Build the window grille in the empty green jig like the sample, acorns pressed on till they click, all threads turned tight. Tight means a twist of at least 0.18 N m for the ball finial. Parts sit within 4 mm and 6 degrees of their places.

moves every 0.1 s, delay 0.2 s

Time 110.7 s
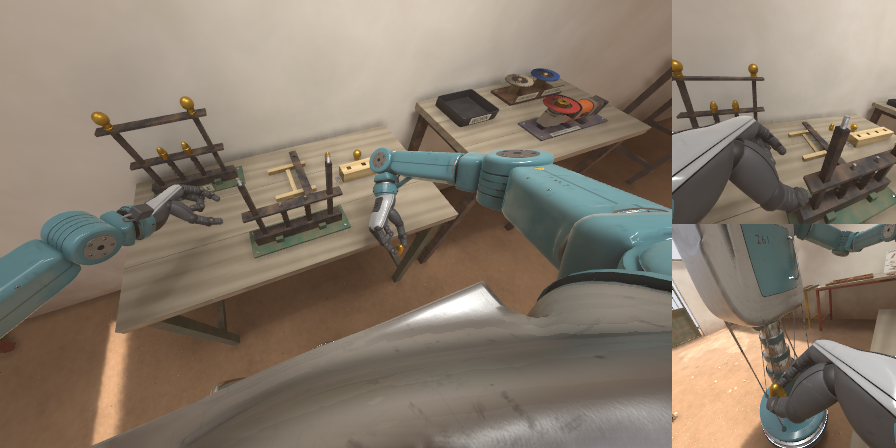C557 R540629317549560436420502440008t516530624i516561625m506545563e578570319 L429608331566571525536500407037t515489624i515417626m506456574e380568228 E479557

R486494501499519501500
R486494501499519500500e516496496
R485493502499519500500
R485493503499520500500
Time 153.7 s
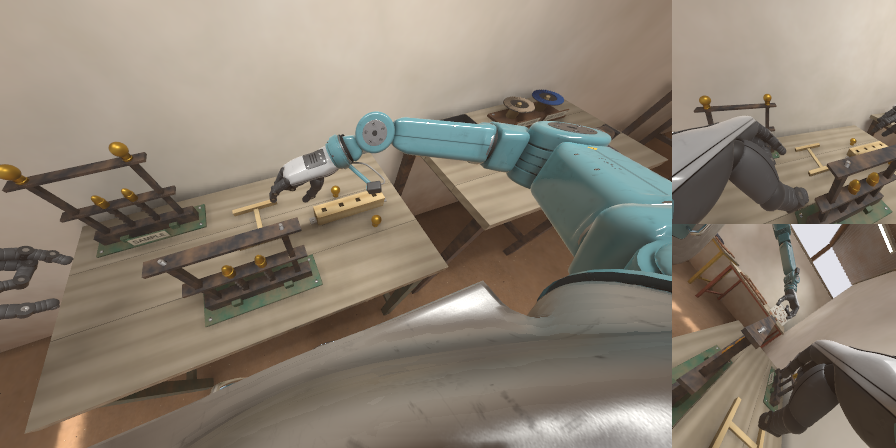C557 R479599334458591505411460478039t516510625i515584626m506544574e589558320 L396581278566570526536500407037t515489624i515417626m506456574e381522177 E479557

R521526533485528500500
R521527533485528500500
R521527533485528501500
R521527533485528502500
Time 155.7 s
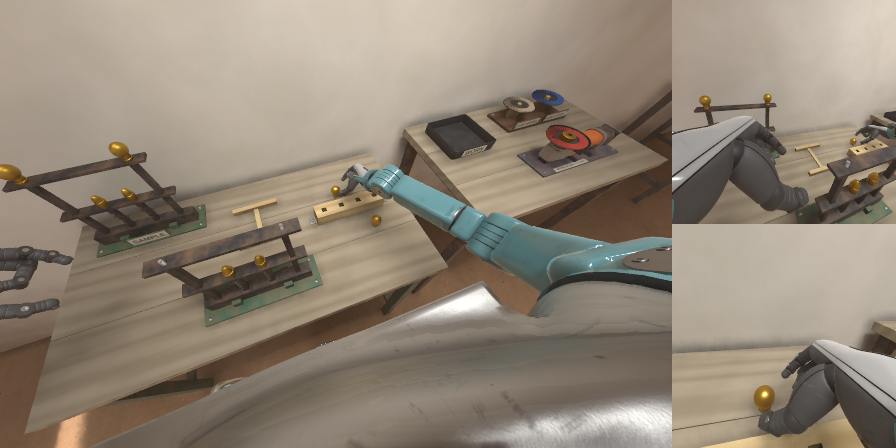C557 R507644383441580509516501599039t516510625i515584626m506544574e579593300 L396581278566571526536500407037t515489624i515417626m506456574e381522176 E479557

hold
R499499500
R499499501
hold
hold
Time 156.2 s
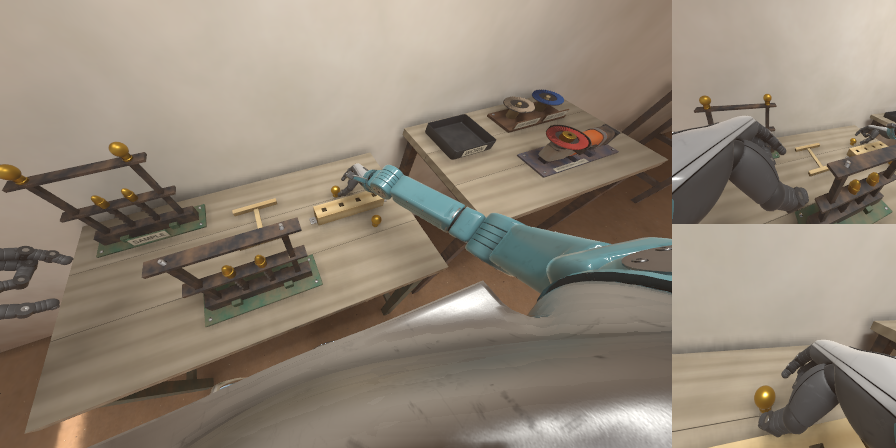C557 R507644384441580509516500599039t516510625i515584626m506544574e579593301 L396581278566570526536500407037t515489624i515417626m506456574e381522177 E479557

hold
R499502500t500506500i500496500
R497504500
R494507501i500496500
R492510502t500504500i500495500
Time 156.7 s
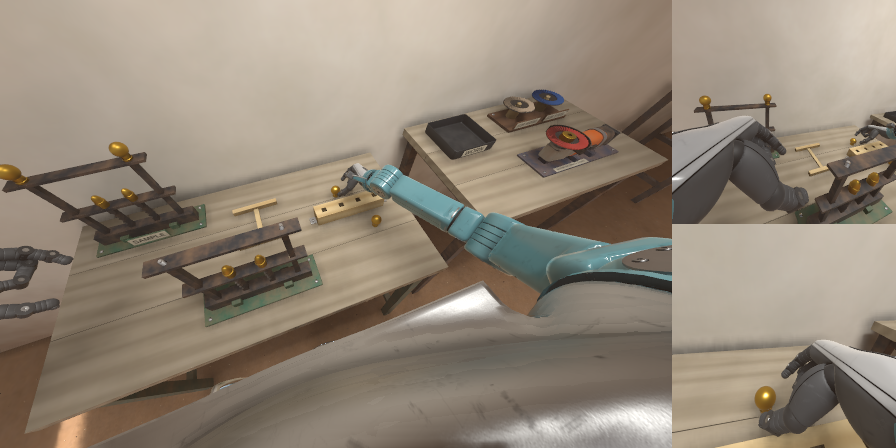C557 R507645384441580509516501599034t516514625i515581626m506544574e578593301 L396581278566570526536500407037t515489624i515417626m506456574e381522177 E479557

R491511501501500501500t500503500i500495500
R492511501t499503500i499495500
R494509501t500504500i500494500
R495505501t500504500i500494500
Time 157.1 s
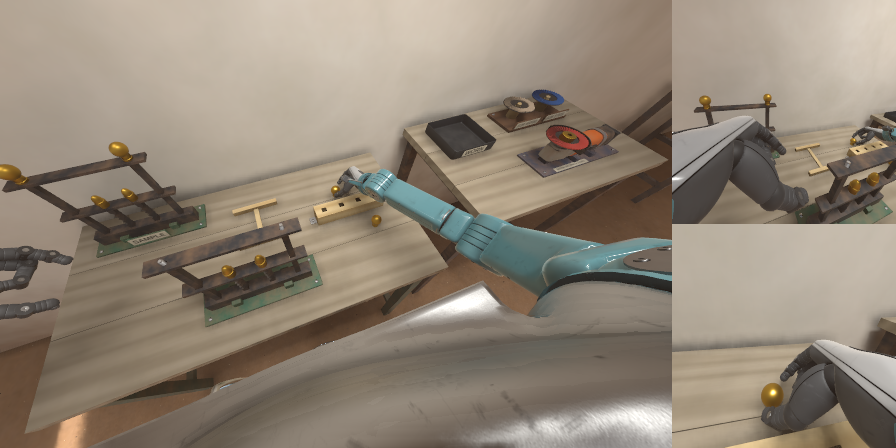C557 R503649384440579510516500599027t516518625i515575626m506544574e573594301 L396581278566571526536500407037t515489624i515417626m506456574e381522177 E479557

R498503500t500505500i500493500
Rt500505500i500493500
Rt500505500i500493500
Rt500505500i500498500
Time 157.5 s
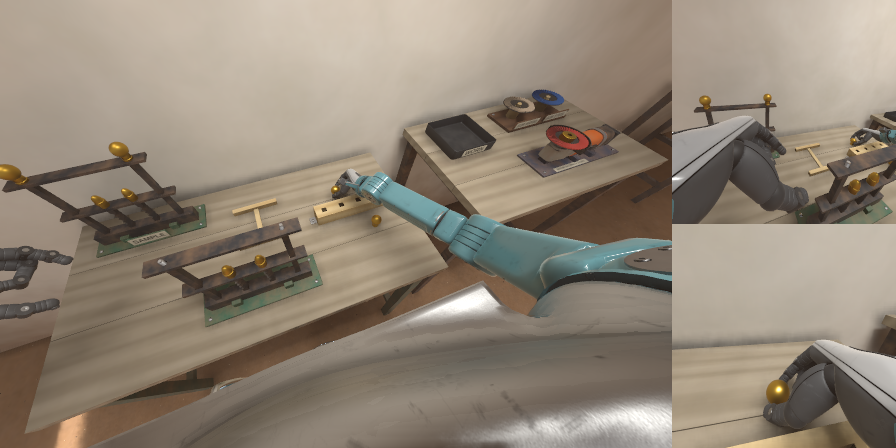C557 R502650385440579510516500599019t515523625i515569626m506544574e572595301 L396581278566571526536500407037t515489624i515417626m506456574e381522177 E479557

Rt500503499i500495499
Rt500508498i501491497m500500498
Rt501511497i502486496m500500497
Rt501513497m500500497
Rm500500497
Rm500500497
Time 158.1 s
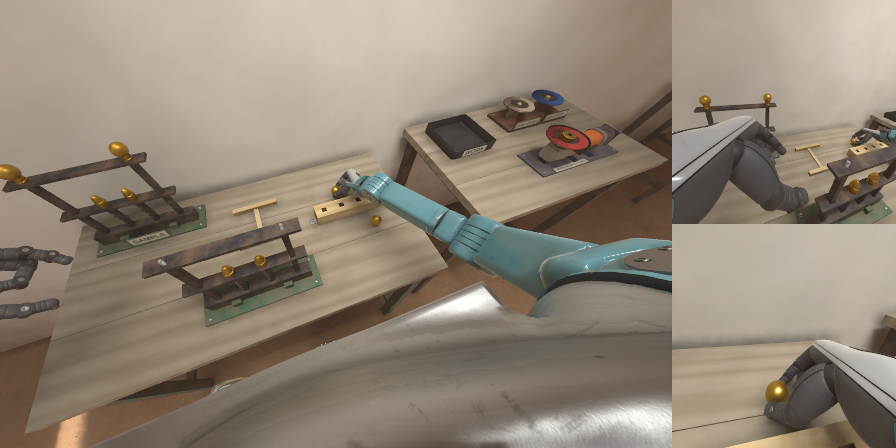C557 R502651385440579510516500599016t515524624i515566626m506544572e572595301 L396581278566571526536500407037t515489624i515417626m506456574e381522176 E479557

Rm500500497
R499498500m500500497
R499496500
R499491499500499500500m500500497
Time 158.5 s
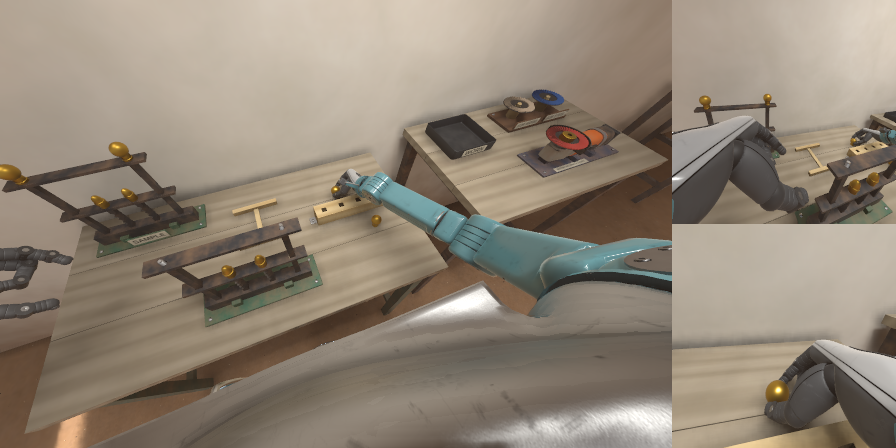C557 R502651384440579510516500599016t515524624i515566626m507544568e572595301 L396581278566571526536500407037t515489624i515417626m506456574e381522176 E479557

R499485498e510496503
R495477494500498500500
R490469488500497500500m500500497
R484465482500495500500
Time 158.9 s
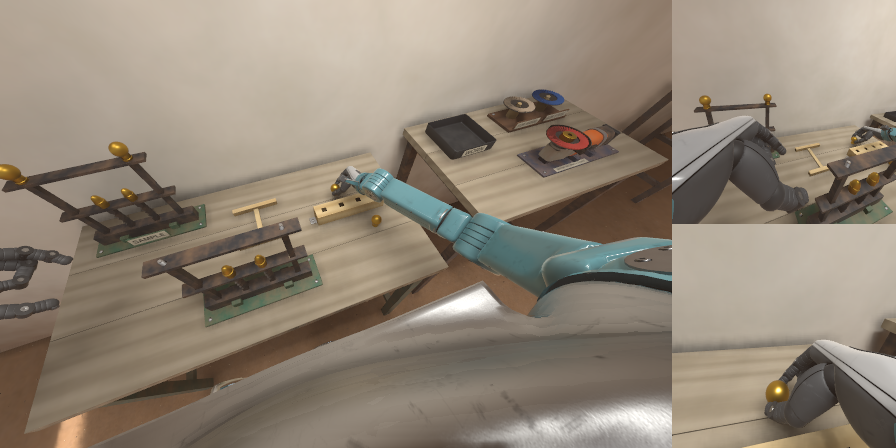C557 R501645383440580509514500599016t515524624i515566626m507544565e575593301 L396581278566571526536500407037t515489624i515417626m506456574e381522176 E479557

R479465475500494500500
R475466471499493500500
R473468469499493500500
R471469468500493500500e497498503
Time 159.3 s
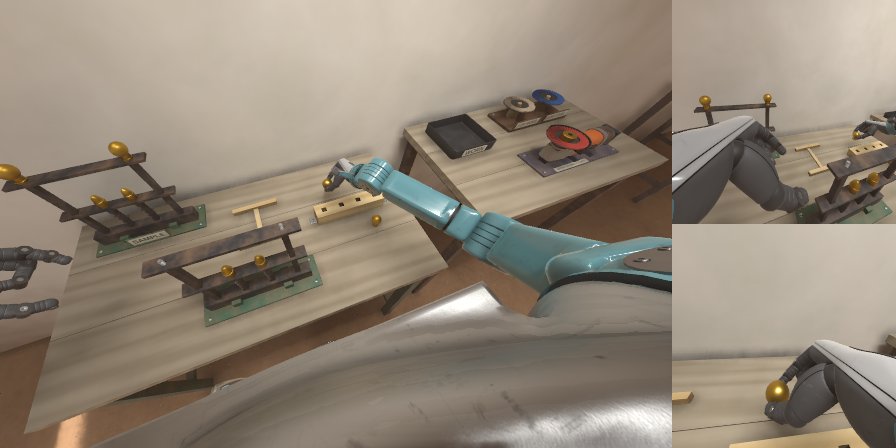C557 R493630373440580504507500600016t515524624i515566626m507544563e578593301 L396581278566570526536500407037t515489624i515417626m506456574e381522176 E479557

R471471466500493500500e494499504
R471471466500493500500e491500504
R471472466500493500500e487501504
R471472465500493500500e484500504
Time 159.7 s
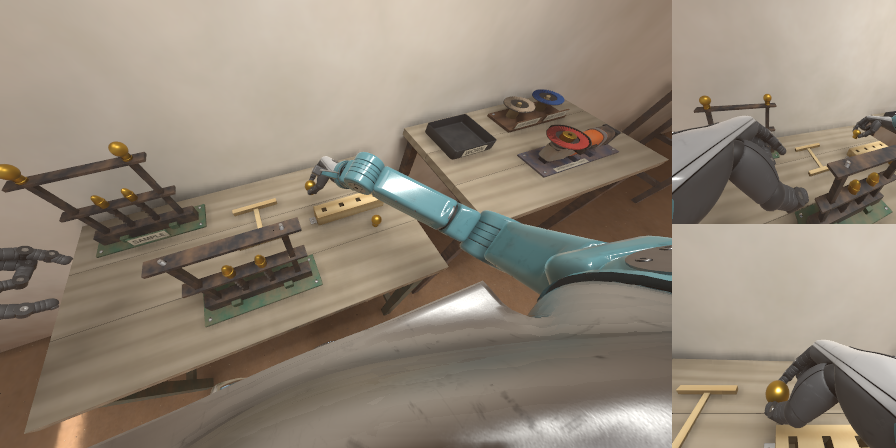C557 R481618359440580498497500600016t515524624i515566626m507544563e575592302 L396581278566570526536500407037t515489624i515417626m506456574e381522176 E479557

R470474464499493500500e481501504
R470474465499493500500e478500505
R471474465500493500500e476500505
R471473465500493500500e474499504
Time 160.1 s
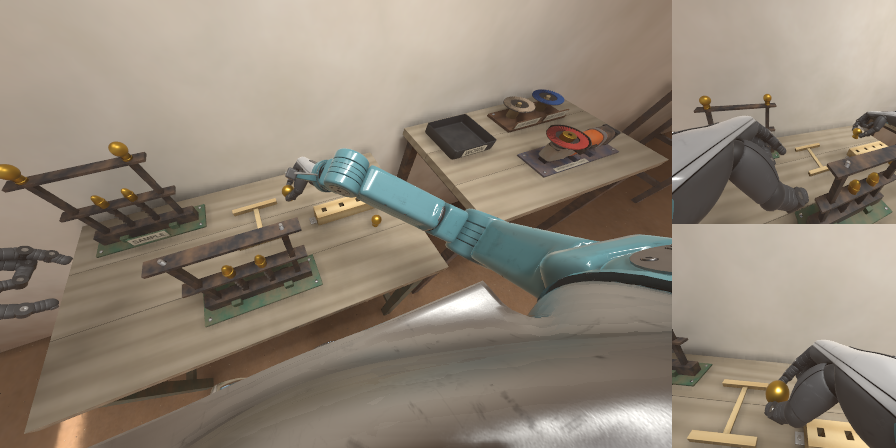C557 R468607344440580492487500599016t515524624i515566626m507544563e567593304 L396581278566571526536500407037t515489624i515417626m506456574e381522176 E479557

R471474465500493500500e471498504
R470474465500493500500e469496504
R470475464500493501500e467495503
R471475464499493501500e466494502
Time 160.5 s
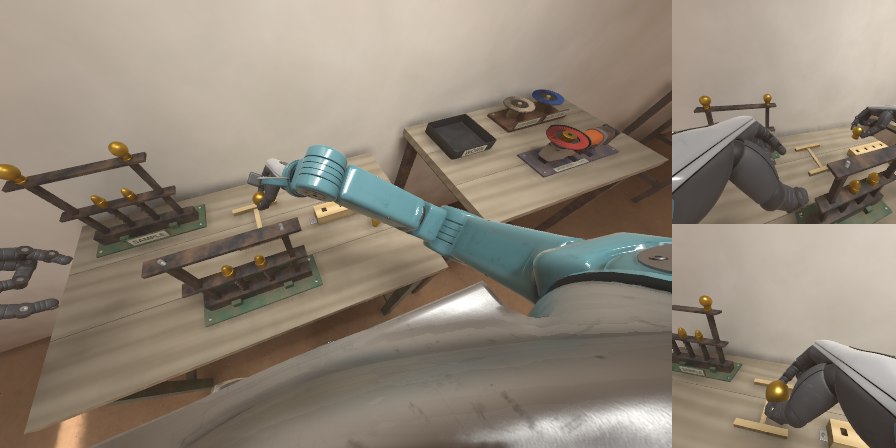C557 R456596329442580487478500597016t515524624i515566626m507544563e555592305 L396581278566571526536500407037t515489624i515417626m506456574e381522176 E479557

R471475464499493500500e464492501
R471475463500493500500e462490499
R470476463500493500500e462489497
R470478463500493500500e465483502
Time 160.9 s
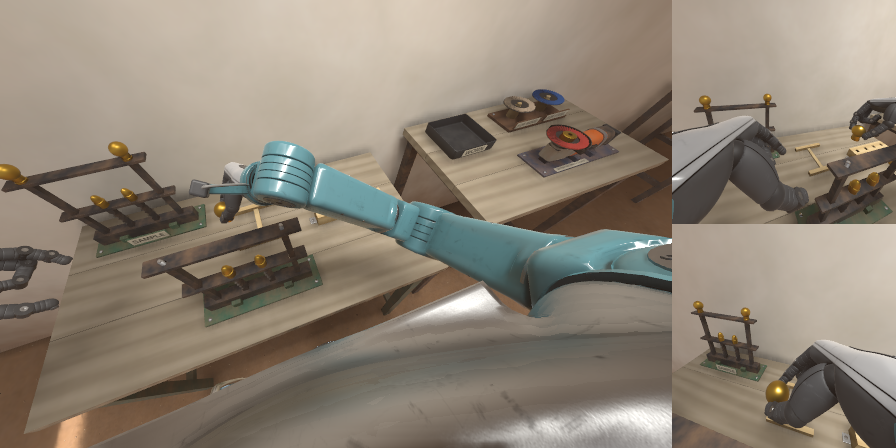C557 R444585313443580480468500595016t515524624i515566626m507544563e540589306 L396581278566571526536500407037t515489624i515417626m506456574e381522176 E479557

R471480463500492500500e470473511
R474484467500492500500e477468515
R477490472500493500500e482469513
R483496478500495501500e488477509
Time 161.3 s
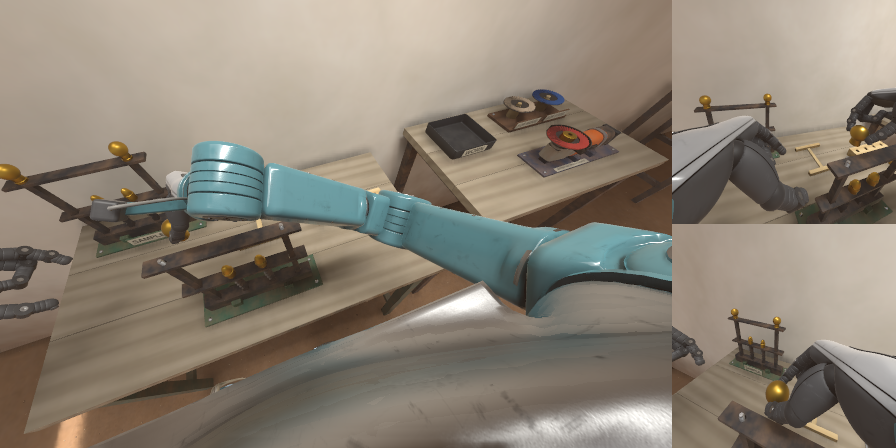C557 R432577297446580475458500591016t515524624i515566626m507544563e527579309 L397581278566571526536500407037t515489624i515417626m506456574e381522176 E479557

R489502486499496501500e494487506
R495506493e499494504
R499506498500499500500e502495504
R500504500e502496504
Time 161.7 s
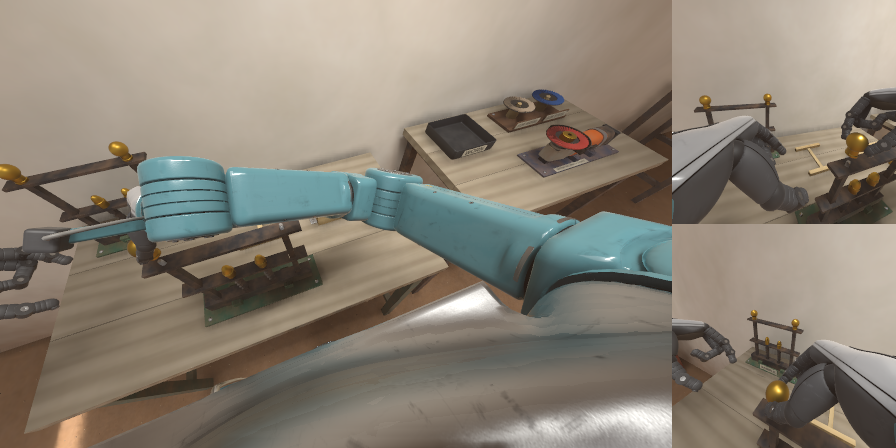C557 R427578291447580471453500588016t515524624i515566626m507544563e524572311 L396581278566570526536500407037t515489624i515417626m506456574e381522176 E479557

hold
Rt502512497m500501500
hold
hold
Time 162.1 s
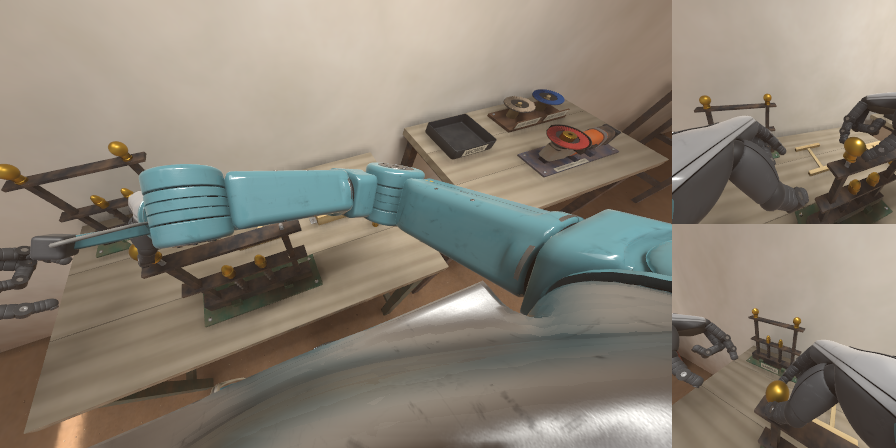C557 R427579291447580471452500588016t515524624i515566626m507544563e524571312 L397581278566570526536500407037t515489624i515417626m506456574e381522176 E479557

hold
hold
R501500500e501497502
R501502499e502494504
R501503499e502494505
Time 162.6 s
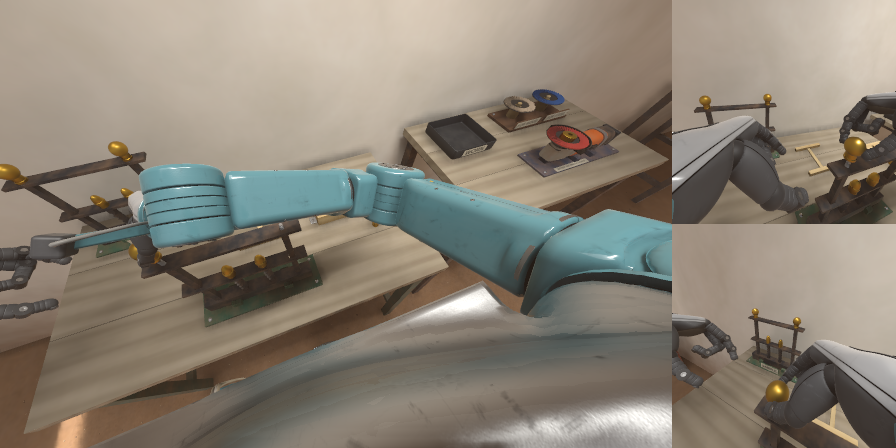C557 R427579291447580471452500588017t516524624i515566626m507545563e524571313 L396581278566570526536500407037t515489624i515417626m506456574e381522176 E479557

R501504499e502495504
R501504500e503494504
R501505500e503494504
R500505500e502494504
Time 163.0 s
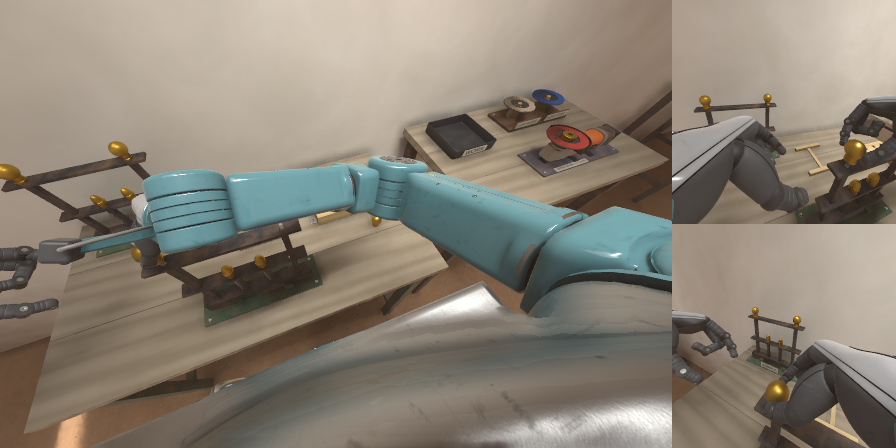C557 R427581290447580471452500588017t516524624i515566626m507545563e525569314 L396581278566570526536500407037t515489624i515417626m506456574e381522176 E479557

R500505500e500494504
R500503500500500499500
R500503500501500499500
R500501500
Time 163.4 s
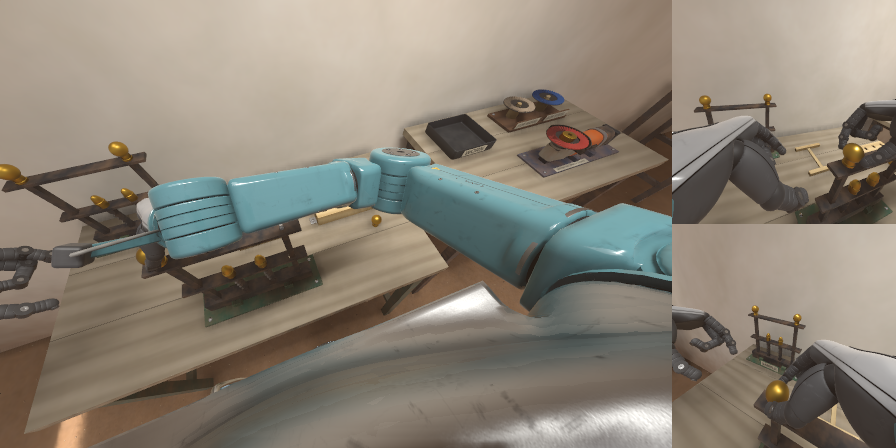C557 R427583290447580471453500588016t516524624i515566626m507545563e526566316 L397581278566570526536500407037t515489624i515417626m506456574e381522176 E479557

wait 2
Rt501509498i501491498
R501500500t500503499i500497499
R502499501t500499500i500501500
R502498501t500499500i500501500
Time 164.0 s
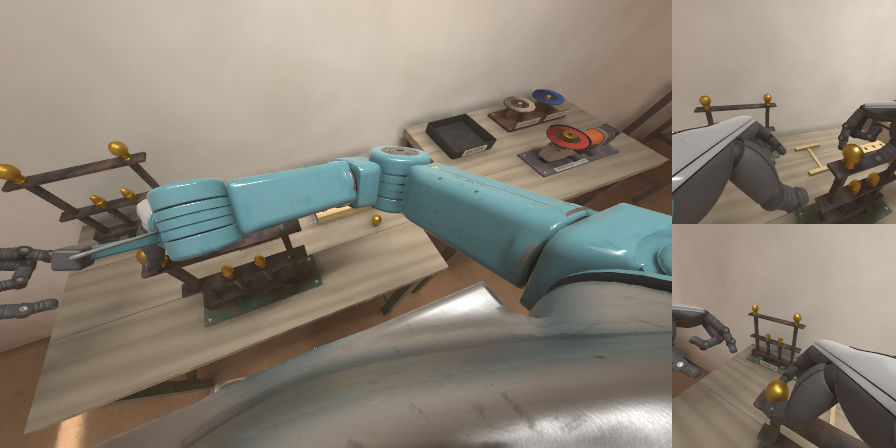C557 R427583290447580472452499588017t516524624i515566626m507545563e526566316 L396581278566571526536500407037t515489624i515417626m506456574e381522176 E479557

R502497501t500498500i500502500
R502496501t500498500i500502500
R504493502t500494500i500507500m500499502
R506491503t500490500i500512500m500499506
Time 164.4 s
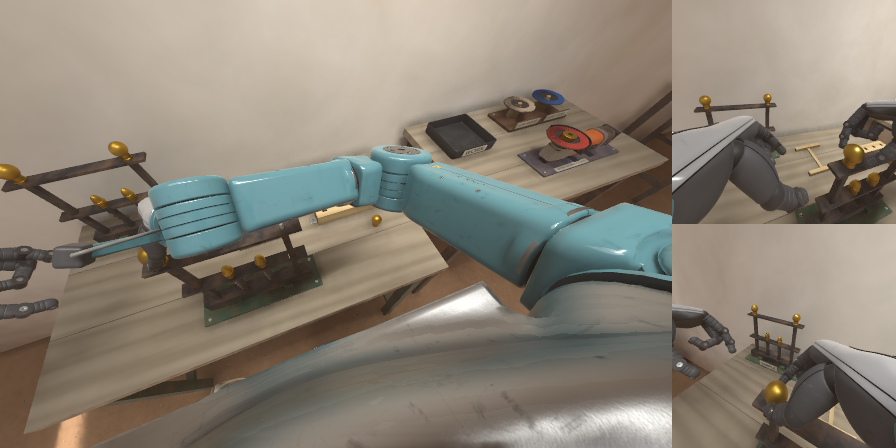C557 R428582291447580472453500588021t516521624i515569626m507545563e526566316 L396581278566570526536500407037t515489624i515417626m506456574e381522176 E479557

R506490504t500488500i500514500m500498507
R506491503t500493500m500499507
R505493502m500500506
R503496502
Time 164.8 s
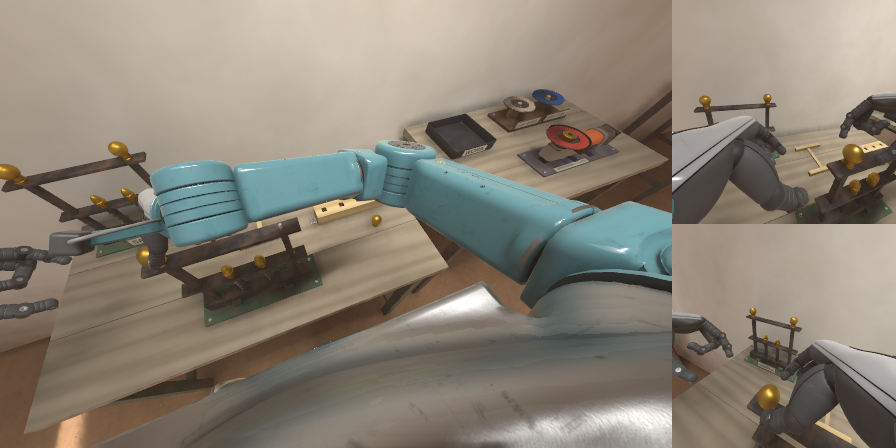C557 R430578292447580472452500588037t516510624i515582626m507543570e528564318 L396581278566570526536500407037t515489624i515417626m506456574e381522176 E479557

R501498501
hold
hold
R500497500m500500501e500502497 L500498500
R500491499e498508489 L500492500e500496497
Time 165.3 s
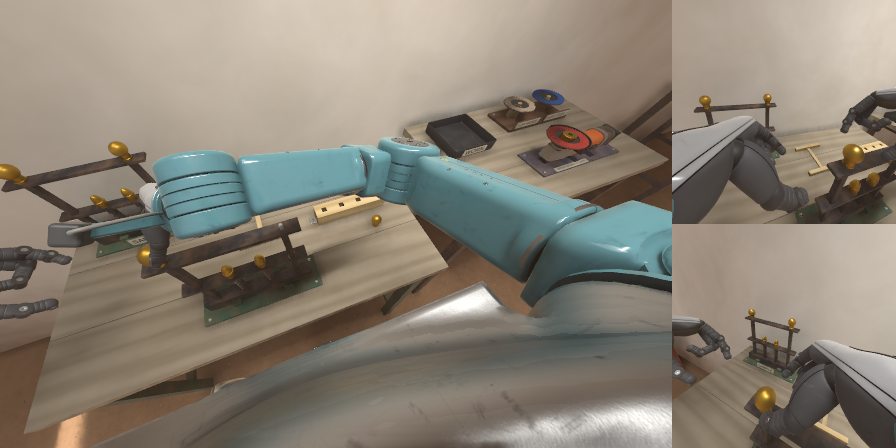C557 R431577292447580472453500588039t516510624i515584626m507543574e528564318 L396581278566570526536500407037t515489624i515417626m506456574e381522176 E479557

R500484499e497509481 L500483499e500491496
R500477499t499500500e496505478 L500476499e500486495
R500472500e495499478 L500472499e501482496
R500475500e496496480 L501475500e500482497
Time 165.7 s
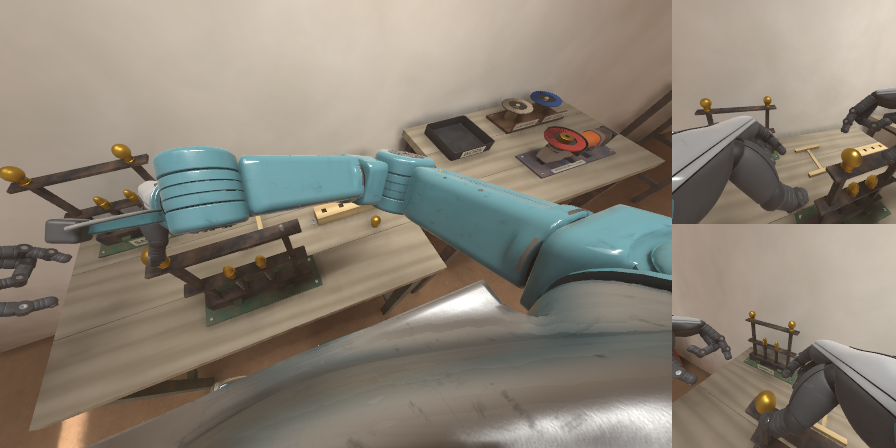C557 R431576293448580472452500588039t516510624i515584626m507543574e527571313 L396580279566570526536501407037t515489624i515417626m506456574e381523176 E479557

R500478500e497493482 L500477501e500482498
R500481500e499491484 L500481501e499482499
R500480501e498491483 L500480500e499481499
R500479500e497492481 L500480500e499481499
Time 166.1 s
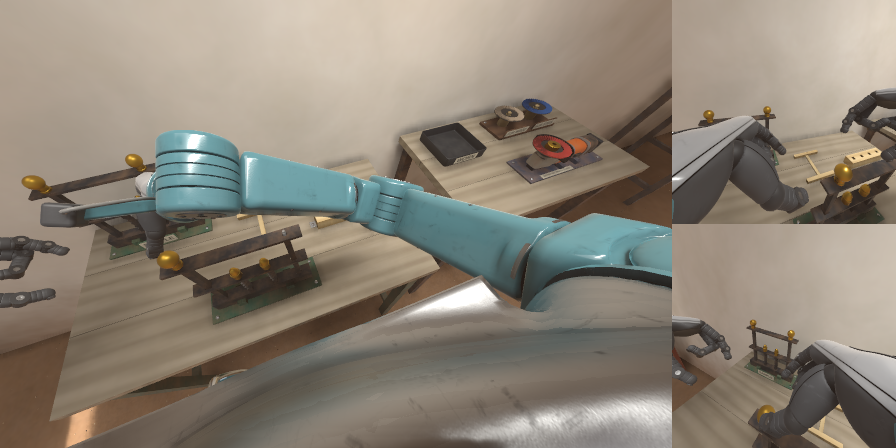C557 R430575296448580472452500588039t515510624i515584626m507543574e524577308 L395579281566570526536500407037t515489624i515417626m506456574e379524178 E479557

R499483500e497494479 L500483500e499482500
R499491501e498500479 L500491500e498488501
Re498504485
R500501500
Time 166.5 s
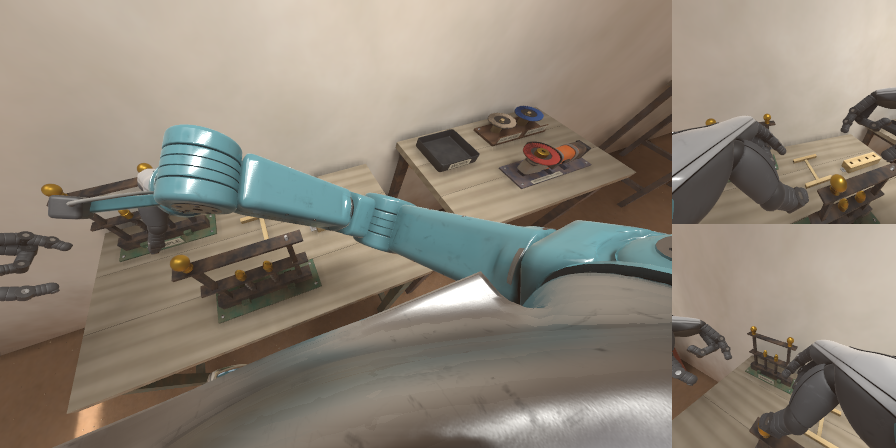C557 R429576298448580472452500588039t515510624i515584626m507543574e522584302 L394581283566570526536500407037t515489624i515417626m506456574e378527180 E479557

R500500500 L500500501
hold
hold
R505502502 L501503500
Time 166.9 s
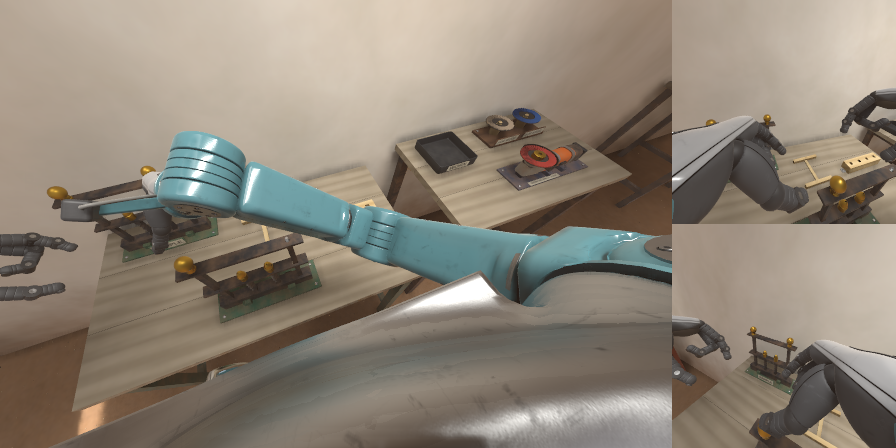C557 R429577299448580472453500588039t515510624i515584626m507543574e522586300 L394582284566570526536500407037t515489624i515417626m506456574e378527180 E479557

R510505506500501499500e511500510 L503508500499500500500
R520511511500502497500e523496520 L506516501498501499500
R529515517501503496500e533495525 L509523502498501499500
R537519521501504496500e540501519 L511529504498501499500
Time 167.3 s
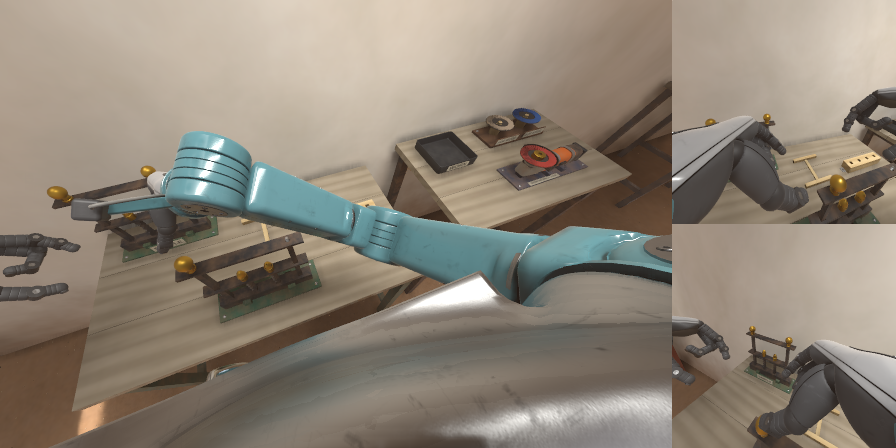C557 R432578300448581473453500588039t515510624i515584626m507543574e527585304 L395584284566571525536499407037t515489624i515417626m506456574e377528182 E479557

R542522523500505495500e542507511 L514532505
R544524524500505495500 L514529506500500500500
R544525524501505495500 L512523506501499501500
R544525523501505495500 L509514505502499502500
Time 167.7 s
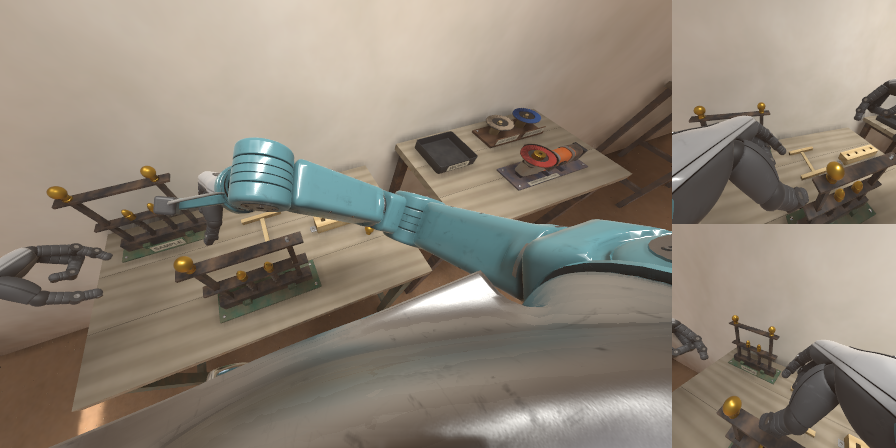C557 R448587309451584476459502591039t515510624i515584626m507543574e544587310 L400596285568570522534497406037t515489624i515417626m506456574e375534187 E479557

R543524523501505495500e543509494 L506507503502499501500
R543526523501505495500 L502503501
R542527523501506496500
R541528523501506496500
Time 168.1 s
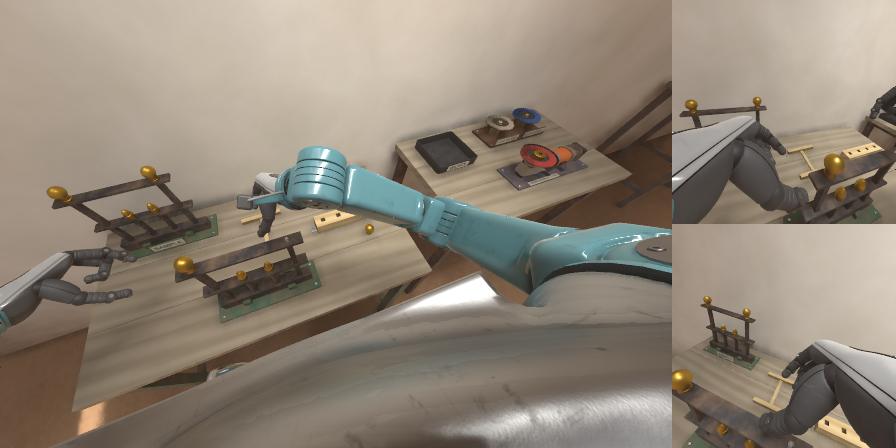C557 R466598319456588481466503594039t515510624i515584626m507543574e563591308 L403602287566570525535500406037t515489624i515417626m506456574e374536189 E479557

R541530523501506496500
R540531522501507497500
R540533522501507498500
R539534522501507498500e536493486
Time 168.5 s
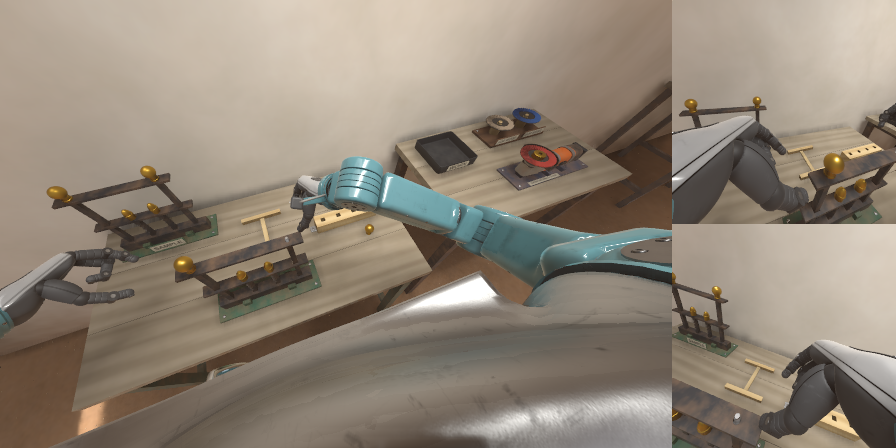C557 R484610329459590486474503597039t515510624i515584626m507543574e581591303 L403602287566570525535500406037t515489624i515417626m506456574e374536189 E479557

R538534521501506498500
R538535520500506499500
R538536520500506500500
R538536521501506500500
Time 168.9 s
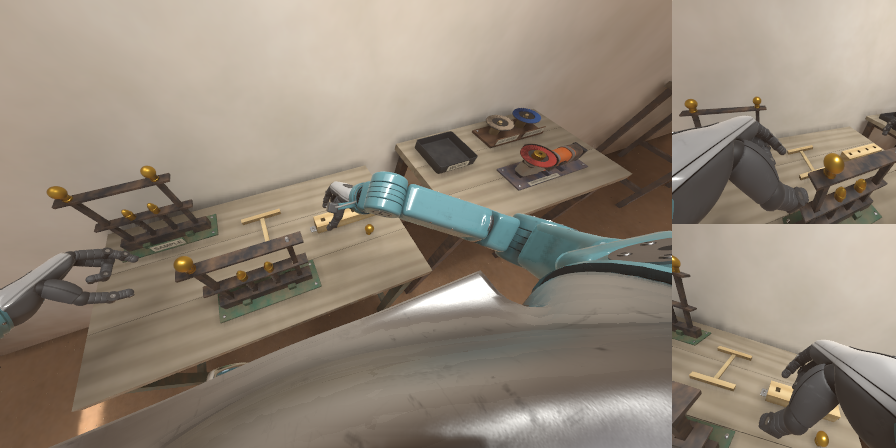C557 R500624339460591491484503599039t515510624i515584626m507543574e595588296 L403602287566570525535500406037t515489624i515417626m506456574e374536189 E479557

R537537521501506501500
R537537520500505503500
R537538519500504504500
R537539519500504506500e510495494
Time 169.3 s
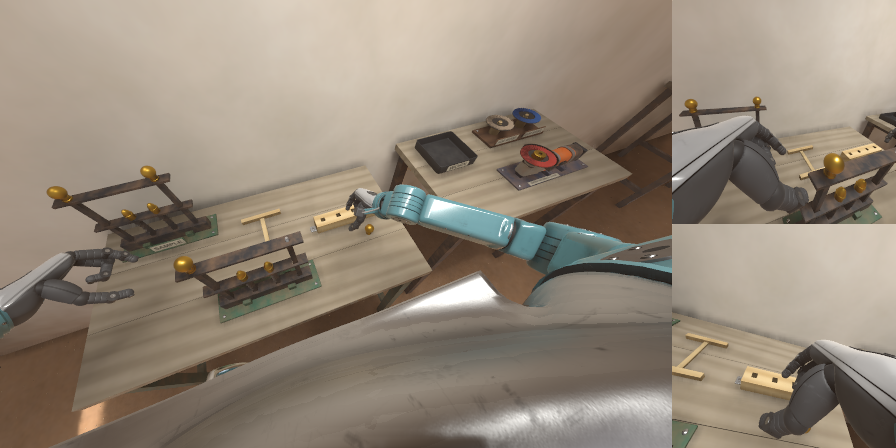C557 R516640348458591494492502600039t515510624i515584626m507543574e603586291 L403602287566570525535500406037t515489624i515417626m506456574e374536189 E479557

R535540518500502509500
R532538516500500513500
R527535513500498515500
R522528510501498515500
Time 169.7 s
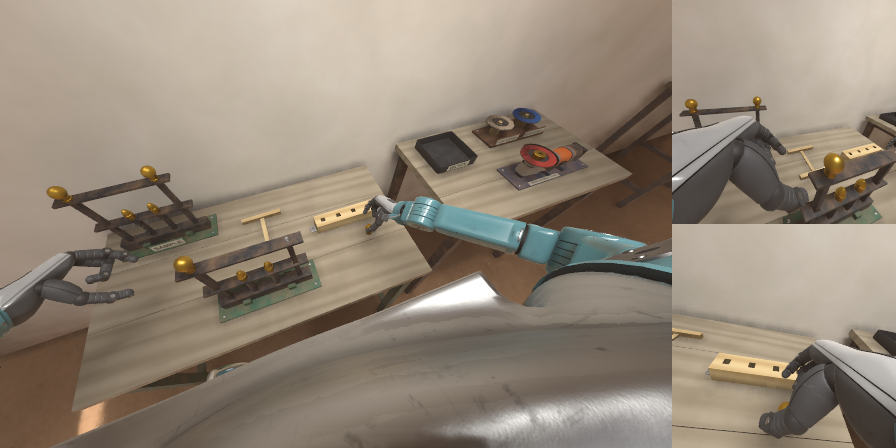C557 R531656355449586495495503600039t515510624i515584626m507543574e606584290 L403602287566570525535500406037t515489624i515417626m506456574e374536189 E479557

R517520509501498514500
R511513506501497511500
R506507503501498506500
R502504500500499503500
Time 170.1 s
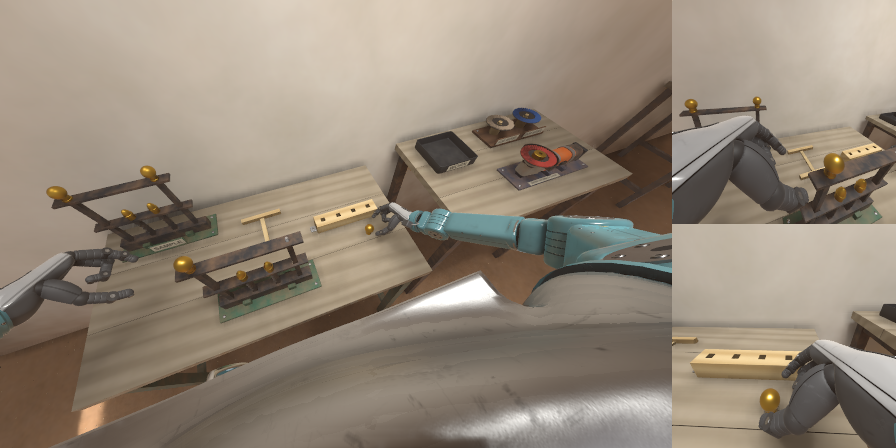C557 R539667359432573494491501600039t515510624i515584626m507543574e601581298 L403602287566570525535500406037t515489624i515417626m506456574e374536189 E479557

R500501499
hold
hold
hold
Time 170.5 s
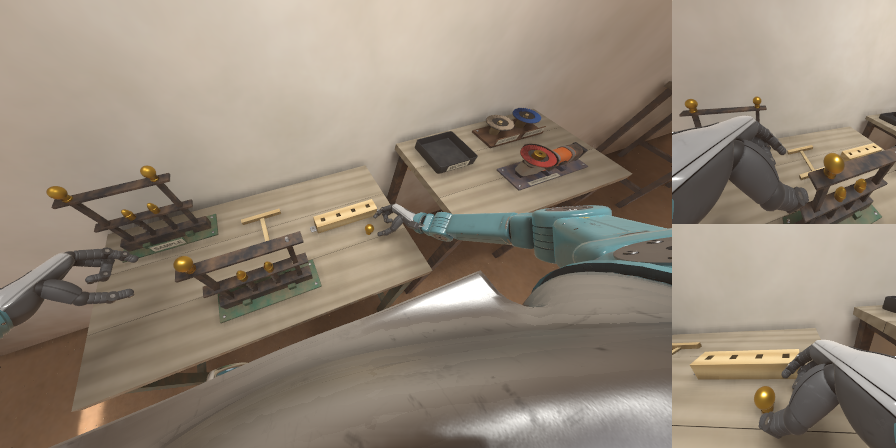C557 R540668360429570493490500599039t515510624i515584626m507543574e600582299 L403602287566570525535500406037t515489624i515417626m506456574e374536189 E479557

R499501500t500505500i500496500
R497503500
R494505499
R493506500t500504500i500495500
R492508500500500499500i500495500
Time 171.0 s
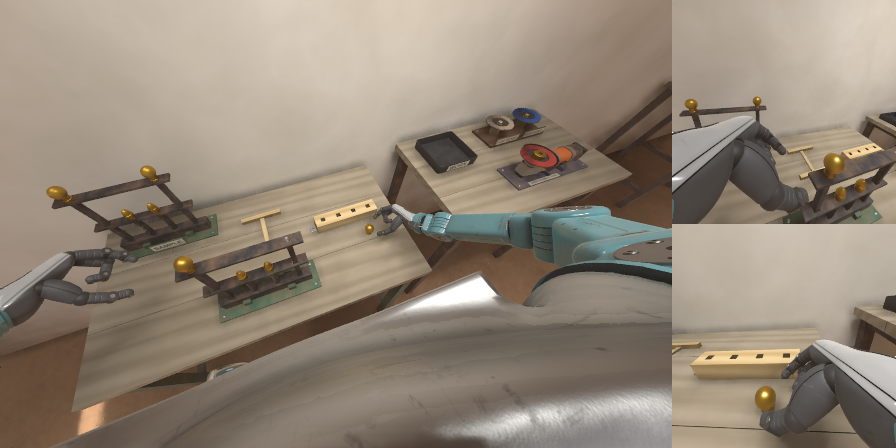C557 R539669360429570493490500599034t515513624i515581626m507543574e599583299 L403602287566570525535500406037t515489624i515417626m506456574e374536189 E479557

R492508500t500503500i500495500
R492508500t500504500i500494500
R492507499t500504500i500494500
R494506499t500504500i500494500
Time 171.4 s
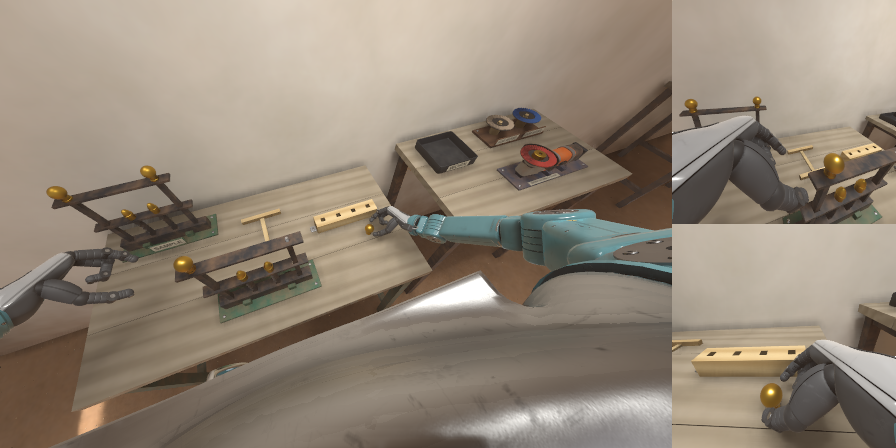C557 R536672359430571493490500599028t515517624i515575626m507543574e596585300 L403602287566570525535500406037t515489624i515417626m506456574e374536189 E479557

R497504500t500504500i500494500
R499502500t500504500i500494500
Rt500504500i500499499
Rt500504500
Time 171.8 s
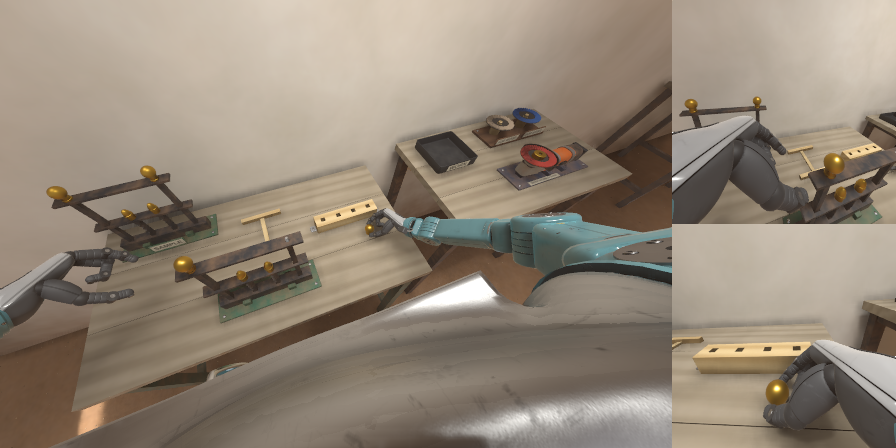C557 R533674359430571493490500599020t515521624i515569626m507543574e593587300 L403602287566570525535500406037t515489624i515417626m506456574e374536189 E479557

Rt500502500i500495499
Rt500506499i501489498m500500498
Rt501509498i502484497m500500497
Rt501511498m500500497
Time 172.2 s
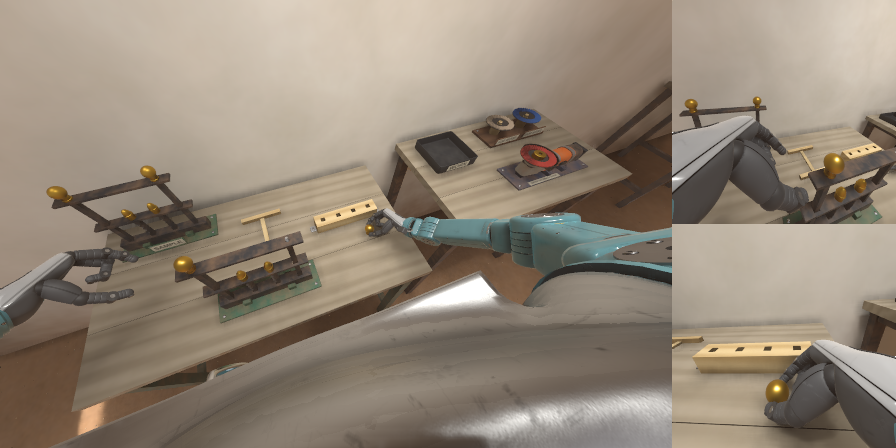C557 R533674359430571493490500599017t515523625i515568625m507543574e593587299 L403602287566570525535500406037t515489624i515417626m506456574e374536189 E479557

Rt501512497m500500497
Rm500500497
R500499500t501513497m500500497
R500496500m500500497
R499491500
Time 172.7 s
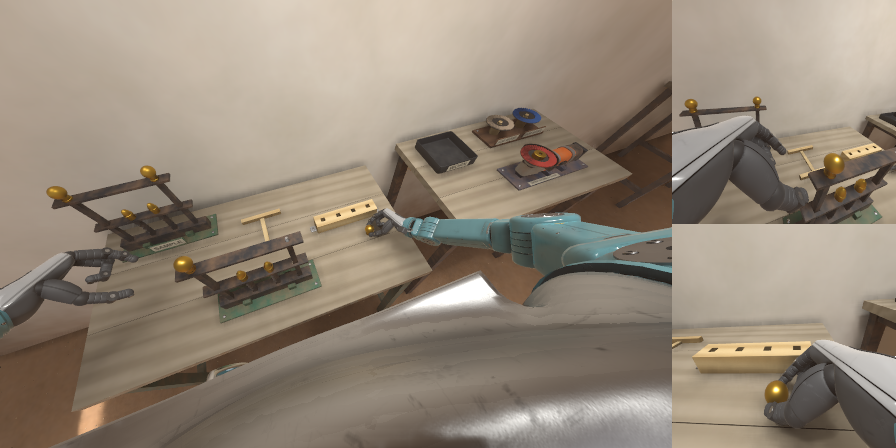C557 R533674359430571493490500599016t515523624i516565626m507544570e594587299 L403602287566570525535500406037t515489624i515417626m506456574e374536189 E479557

R498484500m500500497
R497476498499501499500
R494466496498502498500m500500497
R488458493
